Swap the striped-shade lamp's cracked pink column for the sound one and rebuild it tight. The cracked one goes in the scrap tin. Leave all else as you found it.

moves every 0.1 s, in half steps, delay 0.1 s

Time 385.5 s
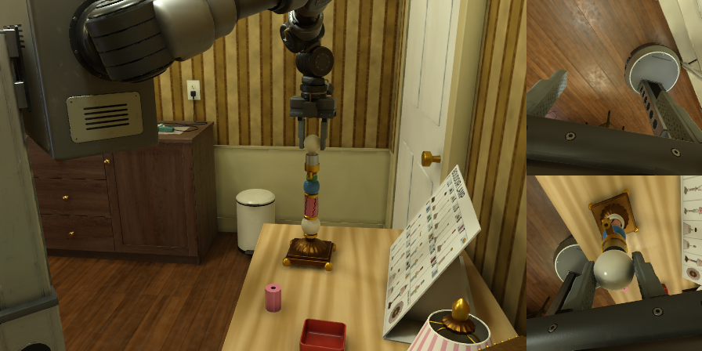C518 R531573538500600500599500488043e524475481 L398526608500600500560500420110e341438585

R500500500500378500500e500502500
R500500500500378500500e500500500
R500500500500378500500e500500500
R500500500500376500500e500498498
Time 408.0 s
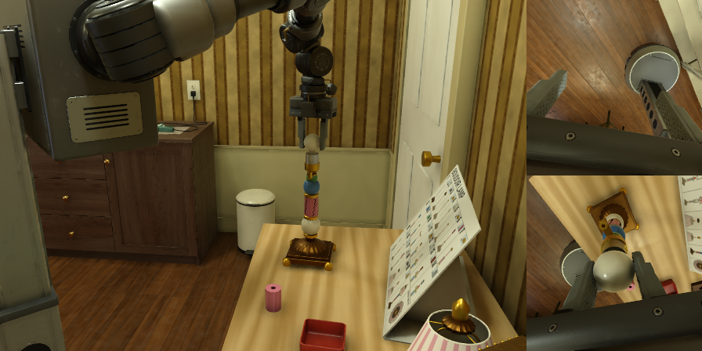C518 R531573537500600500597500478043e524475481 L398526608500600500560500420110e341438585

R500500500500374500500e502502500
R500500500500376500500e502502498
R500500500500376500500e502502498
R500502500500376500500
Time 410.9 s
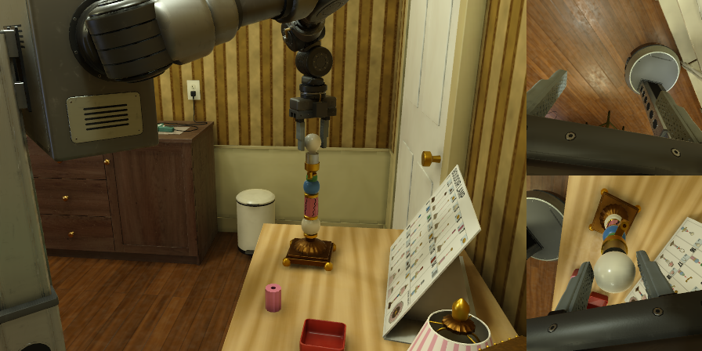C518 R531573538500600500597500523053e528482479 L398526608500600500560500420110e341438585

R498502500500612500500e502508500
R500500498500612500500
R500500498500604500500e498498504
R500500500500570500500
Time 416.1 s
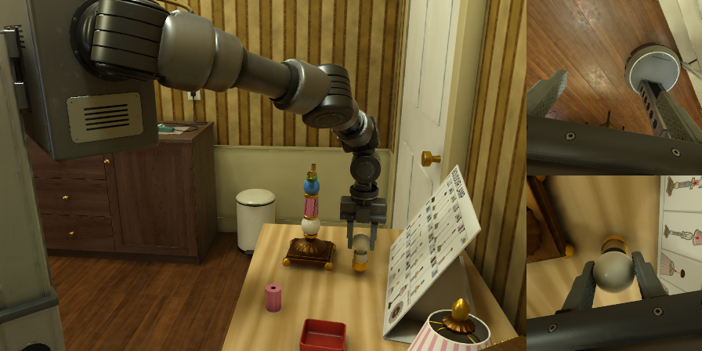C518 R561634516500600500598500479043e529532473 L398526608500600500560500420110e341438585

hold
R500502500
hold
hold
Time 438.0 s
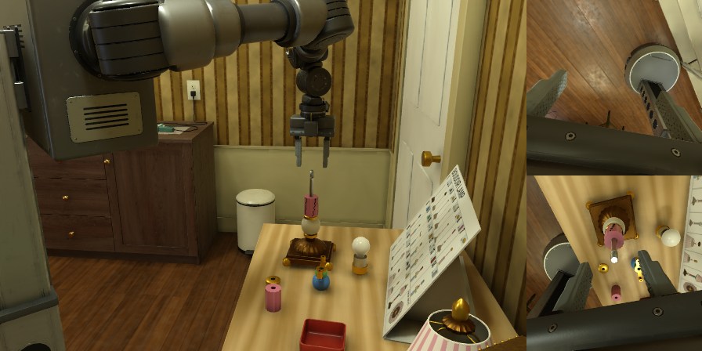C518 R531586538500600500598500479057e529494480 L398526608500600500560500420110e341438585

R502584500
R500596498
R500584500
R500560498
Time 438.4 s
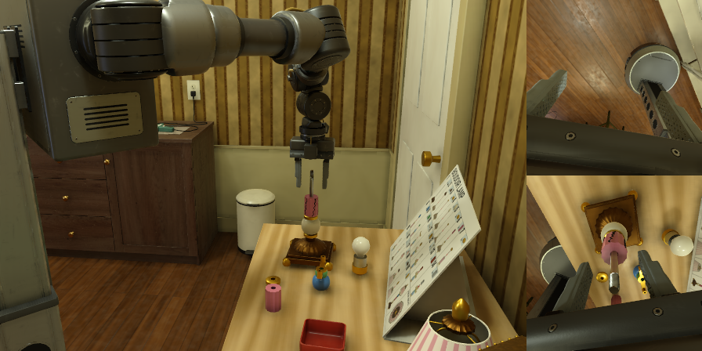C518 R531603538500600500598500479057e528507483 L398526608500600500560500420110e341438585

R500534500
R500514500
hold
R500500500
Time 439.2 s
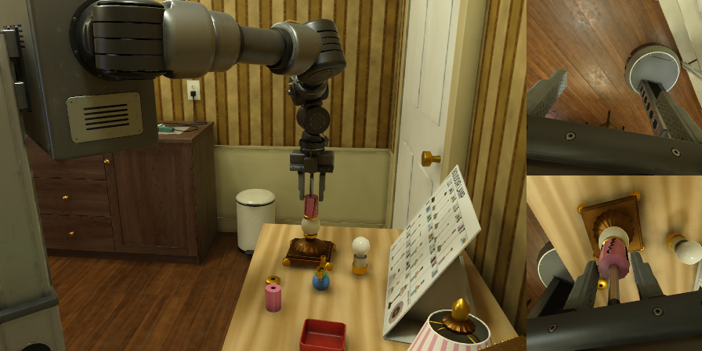C518 R531608538500600500598500479036e527510483 L398526608500600500560500420110e341438585

hold
hold
R500486500500500500496e502486502
R500470500e504474499
R500442500e509456493
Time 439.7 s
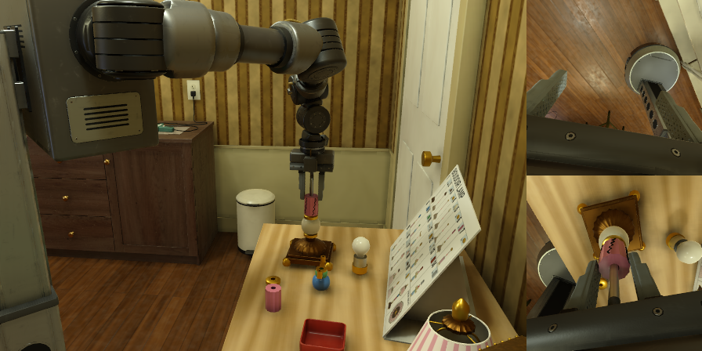C518 R531605538500600500598500479036e527508483 L398526608500600500560500420110e341438585

R498418498e511438489
R500396500e510428487
R500386498e508422485
R498388500
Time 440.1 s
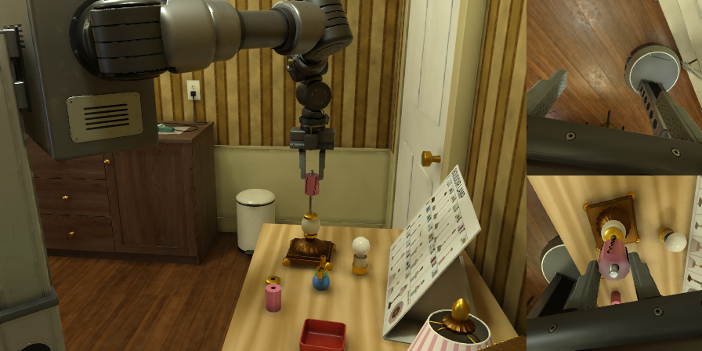C518 R531587538500600500598500479036e529495481 L398526608500600500560500420110e341438585

R500396500e495420489
R499424494e496434487
R500448482e503450480
R499478458e523476461
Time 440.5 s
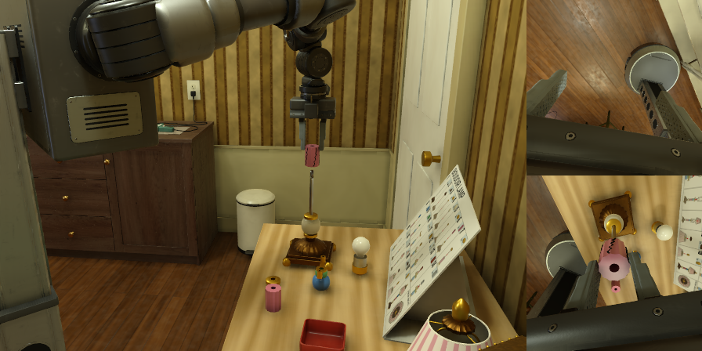C518 R531571536500600500598500479036e529482478 L398526608500600500560500420110e341438585

R500498434e538486442
R500520407
R499532393
R498542387
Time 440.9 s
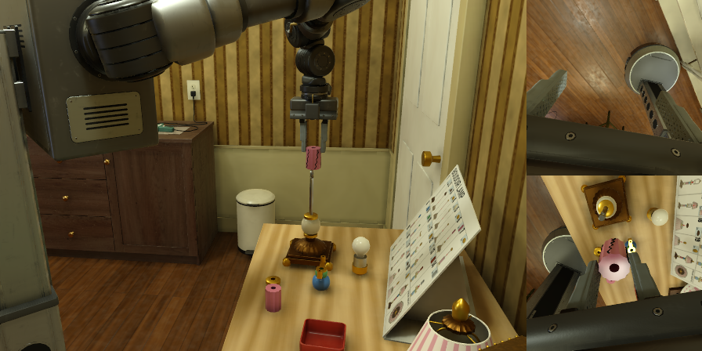C518 R531573521501600500598499479036e538481464 L398526608500600500560500420110e341438585

R496546387
R496550389
R498550391
R498552391
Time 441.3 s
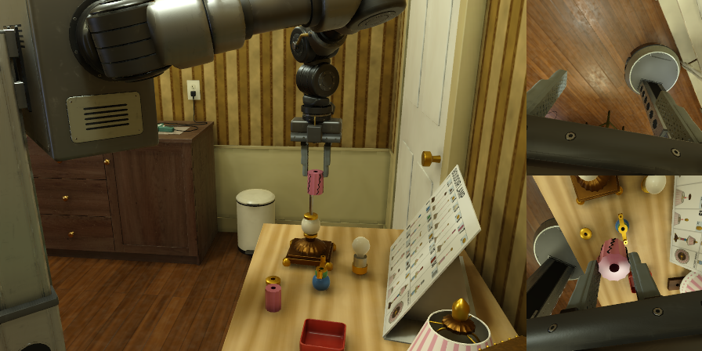C518 R530583499500600500598500479036e546487447 L398526608500600500560500420110e341438585

R500552391
R498554391
R498556391
R497558395
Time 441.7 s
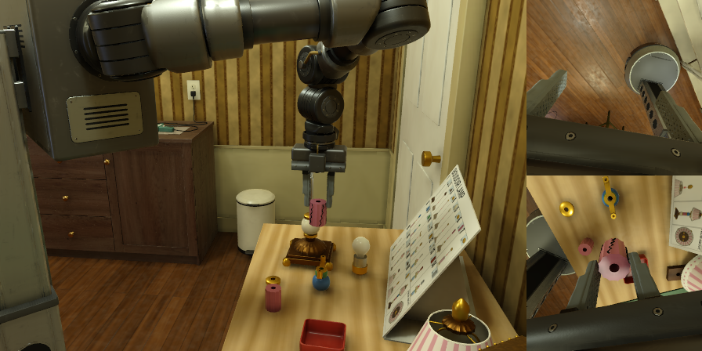C518 R529594478500600500598500479036e550495429 L398526608500600500560500420110e341438585

R499560397
R499564399
R498570401
R498576407500502500500
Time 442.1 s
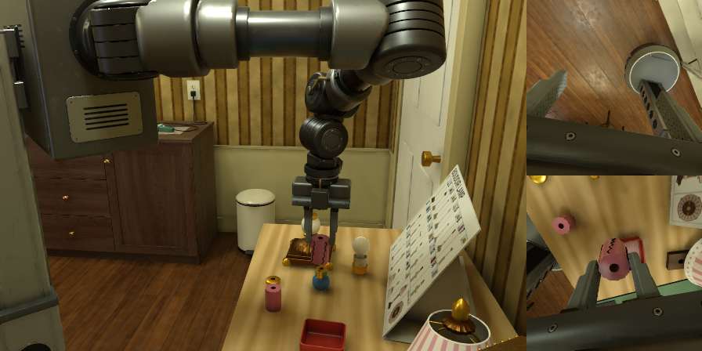C518 R529606458500600500598500479036e550504411 L398526608500600500560500420110e341438585

R498582417
R500586436
R500584456
R499568476
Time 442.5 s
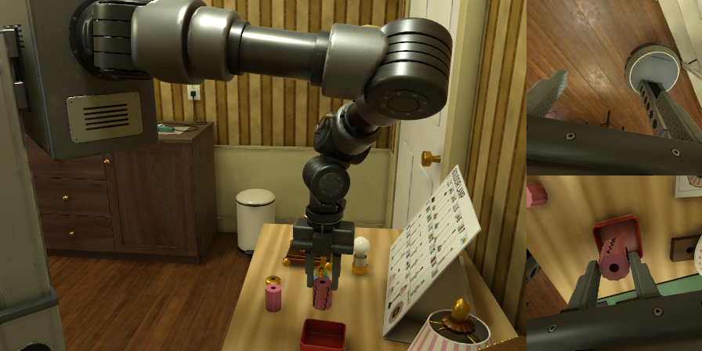C518 R529620446500600500598500478036e547512401 L398525608500600500560500420110e341438585

R499544490
R500522498
hold
hold
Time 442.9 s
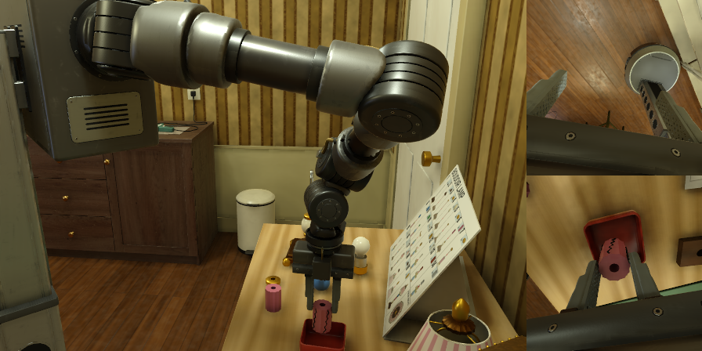C518 R529629443500600500598500478036e546519399 L398526608500600500560500420110e341438585

R500498502
hold
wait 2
R500508500
R500518498
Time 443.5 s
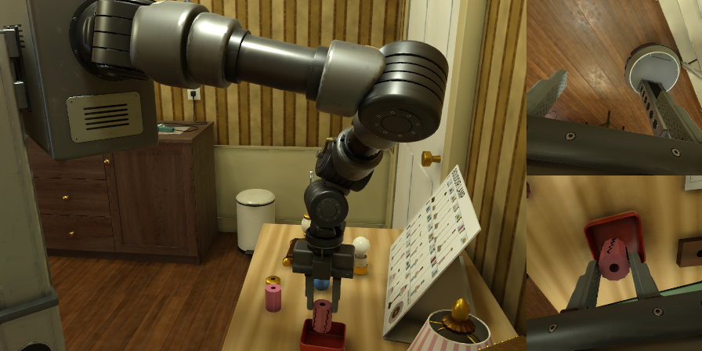C518 R529629444500600500598500478036e546519399 L398526608500600500560500420110e341438585

R500534498
R500544500500500498500
R500542500
R500532500
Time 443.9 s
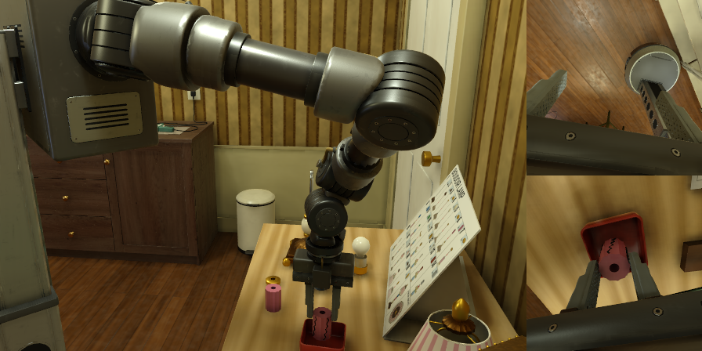C518 R529635444501600500598499478036e545524401 L398526608500600500560500420110e341438585

R500520500500500500500
R500512500
hold
hold
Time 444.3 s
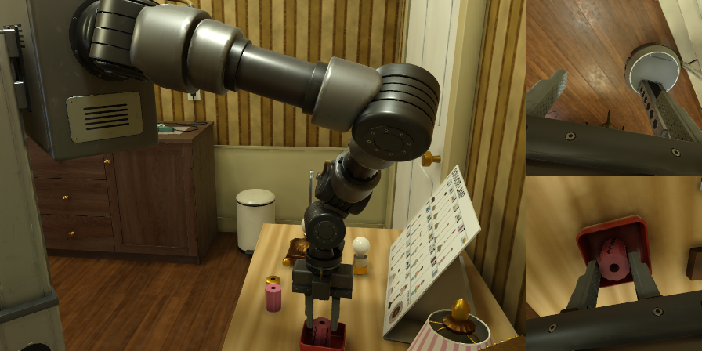C518 R529639444501600500598499478036e545526402 L398526608500600500560500420110e341438585

hold
R498500500500500500517
hold
hold
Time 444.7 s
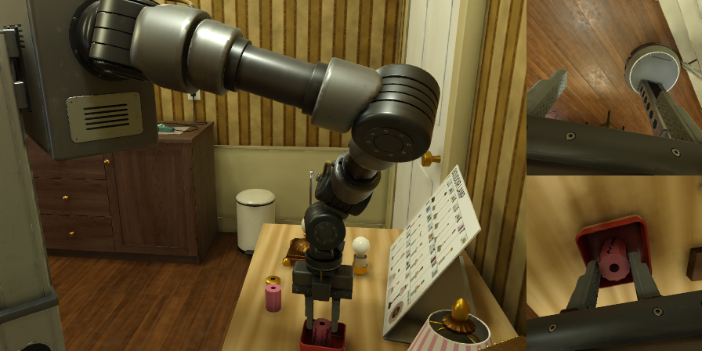C518 R529639443501600500598499478050e545526402 L398526608500600500560500420110e341438585

hold
R500498500500500500504
R500488500
R500472502
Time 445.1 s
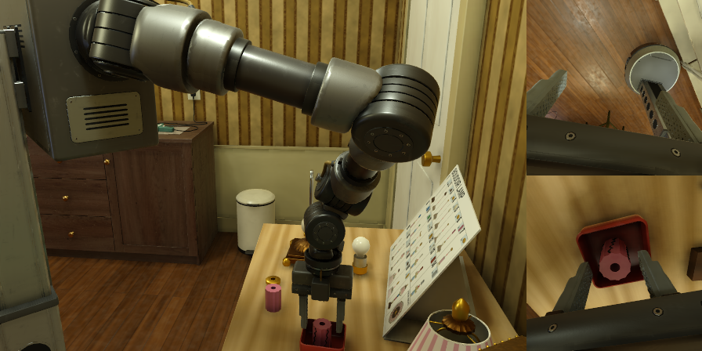C518 R528639443501600500598499478057e545526402 L398526608500600500560500420110e341438585

R492448513
R480430528
R463426552
R449434570
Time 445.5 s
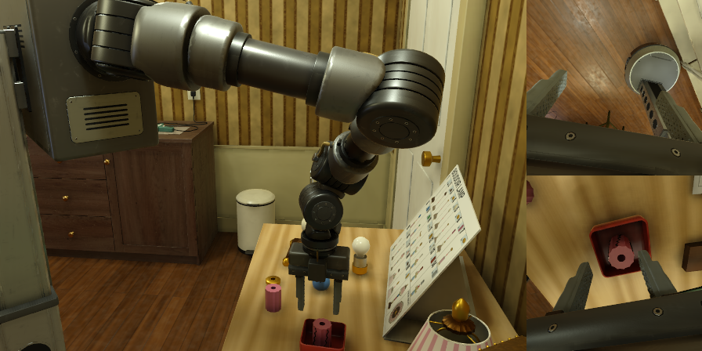C518 R525627448501600500598499478057e547520404 L398525608500600500560500420110e341438585

R439454587e514488613
R434476592e506500632
R434506594
R436530589500500502500
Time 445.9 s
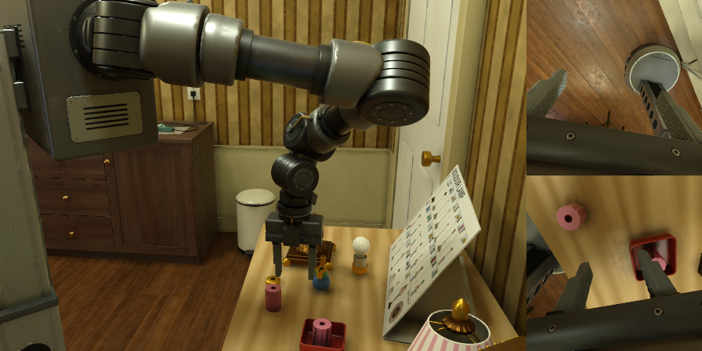C518 R513621466501600500598499478057e548520428 L398526608500600500560500420110e341438585

R447552572
R461564552
R478558528
R490542513
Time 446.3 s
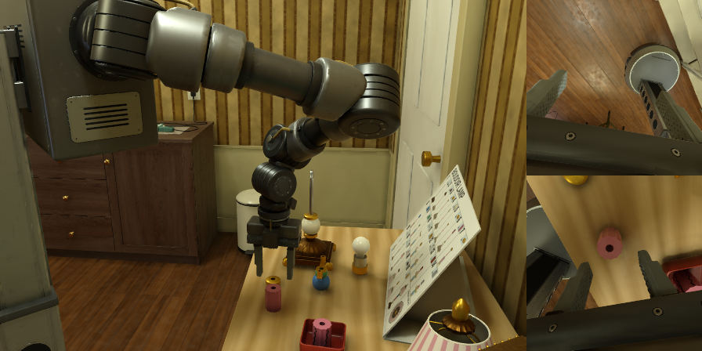C518 R505632477500600499598500478057e543531442 L398526608500600500560500420110e341438585

R498520502
hold
R500500500
hold
hold
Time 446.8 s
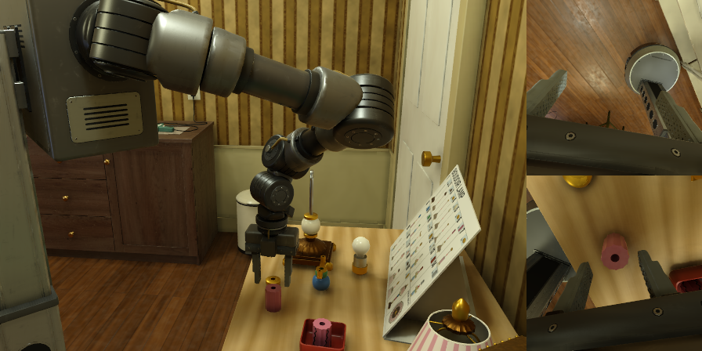C518 R505635478500600500598500478057e543533442 L398526608500600500560500420110e341438585

R500506500
R502512498
R502520498
R502524500
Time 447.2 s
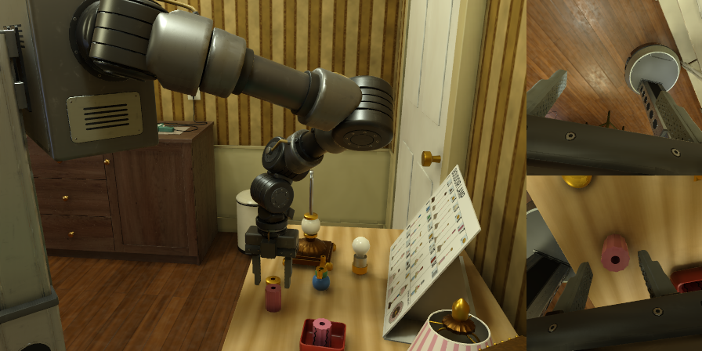C518 R505637477500600500598500478057e542534442 L398526608500600500560500420110e341438585

R502522500
R500516500
hold
R500502500
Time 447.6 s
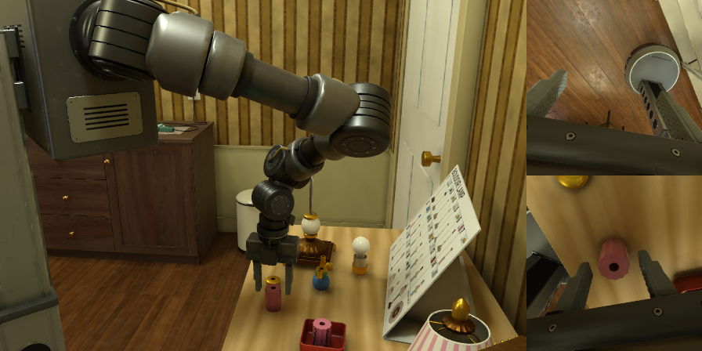C518 R505640478500600500598500478057e541537441 L398526608500600500560500420110e341438585

hold
R500500500500500500476
R500500500
hold
hold
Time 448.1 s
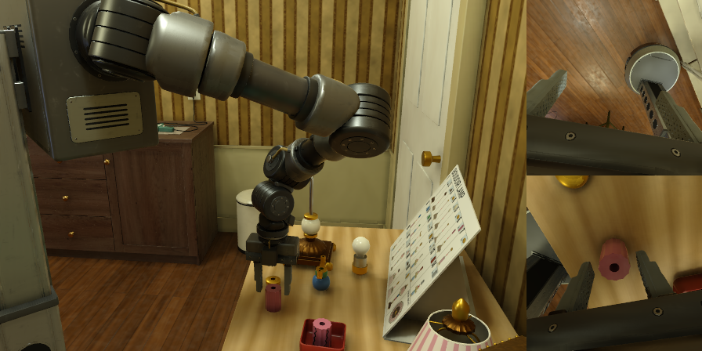C518 R505640478500600500598500478038e541537441 L398526608500600500560500420110e341438585

hold
hold
hold
R500498500500500500497
R500498500500500500497
R500500500500500500497
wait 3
R500488500
R502472502
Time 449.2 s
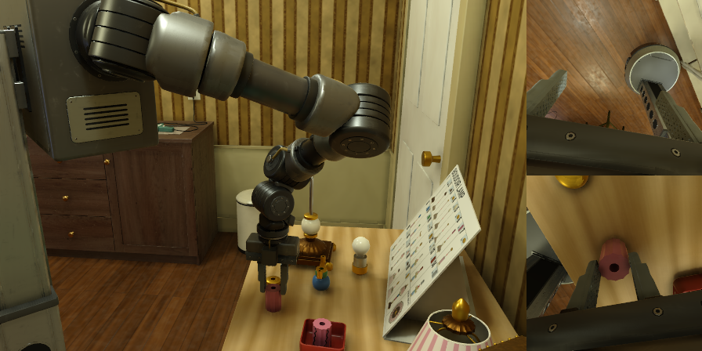C518 R505640478500600500598500478036e541537441 L398526608500600500560500420110e341438585

R505444509e513456512
R508424519e516440520
R514404534e515426528
R519400543e513420528
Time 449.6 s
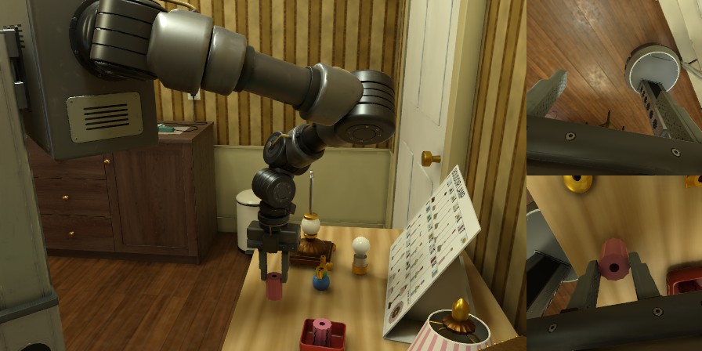C518 R506629480500600500598500478036e544526444 L398526608500600500560500420110e341438585

R522398551
R525400558
R526402562
R530404566
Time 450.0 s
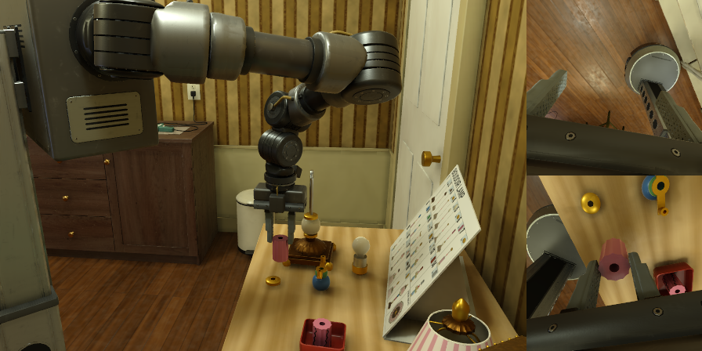C518 R511609490500600500598500479036e545510450 L398526608500600500560500420110e341438585

R529410570
R531412572e488426535
R531416576e478412544
R534418579e472416547
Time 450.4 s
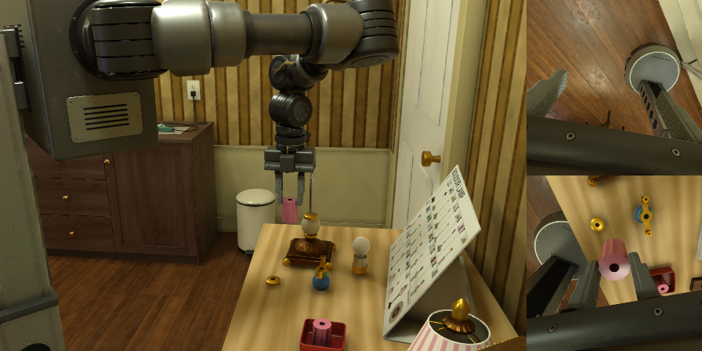C518 R517592504500600500598500478036e543495457 L398526608500600500560500420110e341438585

R536424585e470432547
R537430587
R539438592
R539450594
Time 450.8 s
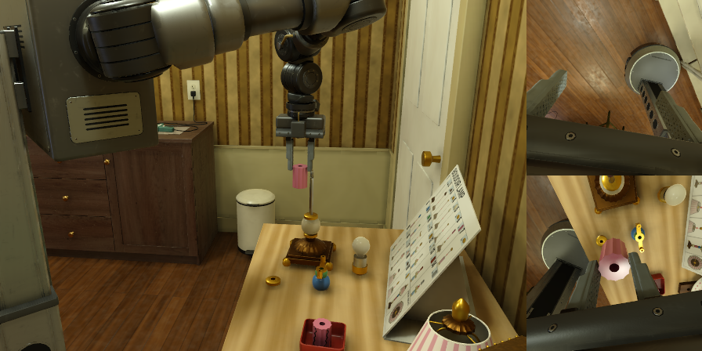C518 R524577520500600500598500479036e537484467 L398526608500600500560500420110e341438585

R536468585
R529488572
R518506547
R509516525
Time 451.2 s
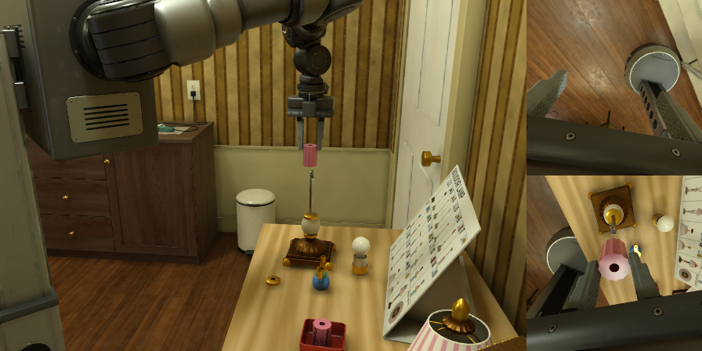C518 R530572536500600499598500479036e529484478 L398526608500600500560500420110e341438585

R505514507
hold
hold
hold
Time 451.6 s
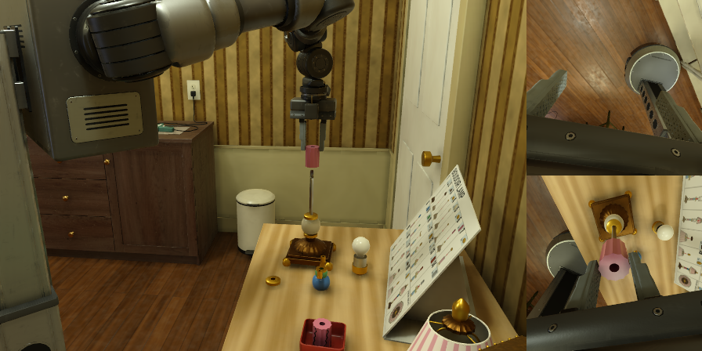C518 R531574538500600500598500479036e528485480 L398526608500600500560500420110e341438585

hold
R500500500
hold
R500504498
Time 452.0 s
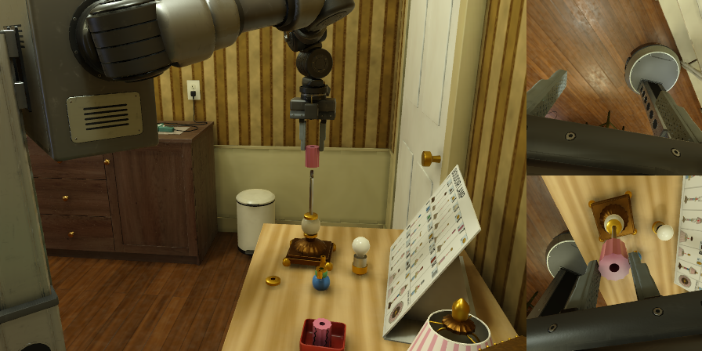C518 R531574538500600500598500479036e528485480 L398526608500600500560500420110e341438585

R500512498
R498518500
R500518500
R500514500
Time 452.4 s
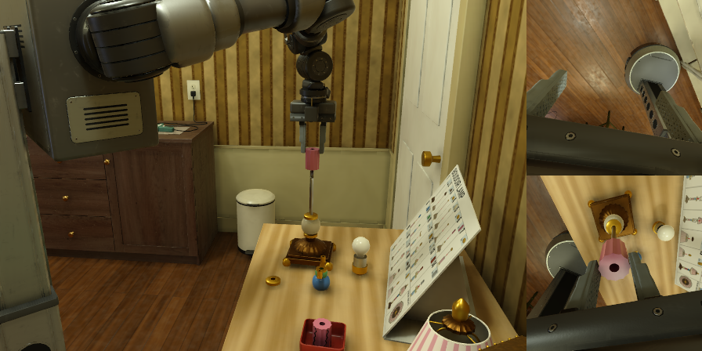C518 R531576538500600500598500479036e528487480 L398526608500600500560500420110e341438585

R500512500
R500508500
hold
hold
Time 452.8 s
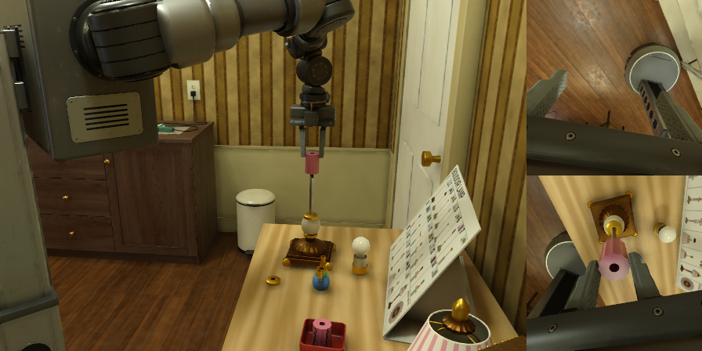C518 R531578538500600500598500479036e529488480 L398526608500600500560500420110e341438585

hold
R500512498
R500528498
R500556498
R500576500
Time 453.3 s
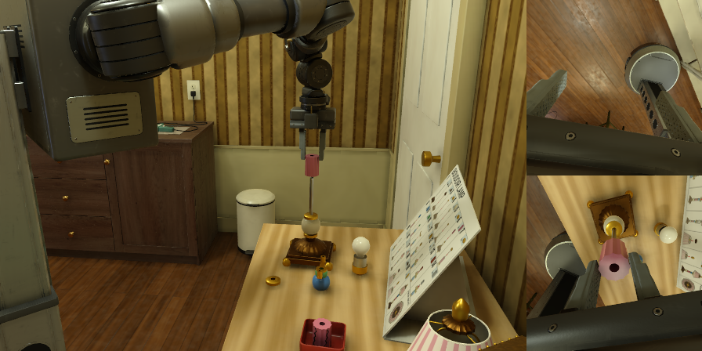C518 R531582538500600500598500479036e529491481 L398526608500600500560500420110e341438585

R500590500
R500592500
R500586500
R500572498
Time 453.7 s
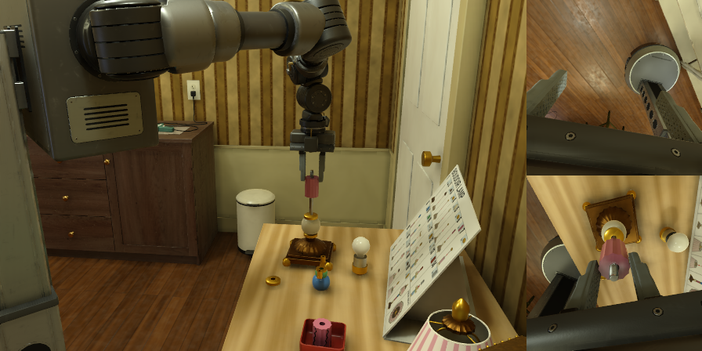C518 R531599538500600499598500478036e527504483 L398526608500600500560500420110e341438585

R500548500
R500528500
R500510500
hold
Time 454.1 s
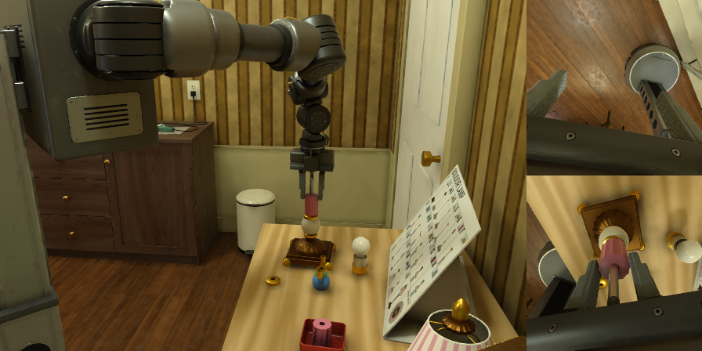C518 R531608538500600500598500479036e526509484 L398526608500600500560500420110e341438585

hold
R500502500500500500517
hold
hold
